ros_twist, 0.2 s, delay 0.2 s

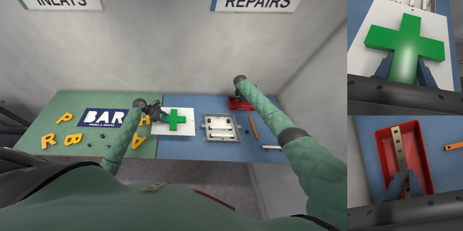R 952 -378 74, 7 -46 -89, -99 -16 1, 17. L 606 170 123, 14 -75 -64, -98 -18 0, 48. Base. Camera 135 16 859, 56 13 -82, 22 -98 0

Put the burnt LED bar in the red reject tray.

right_twist: {linear: {x: 0.001, y: -0.002, z: -0.095}, angular: {x: 0.00, y: 0.00, z: 0.00}}
right_gripper: {position: 0.009}
left_twist: {linear: {x: 0.000, y: 0.000, z: 0.000}, angular: {x: 0.00, y: 0.00, z: 0.00}}
left_gripper: {position: 0.035}
cmd_vel: {linear: {x: 0.000, y: 0.000}, angular: {z: 0.00}}
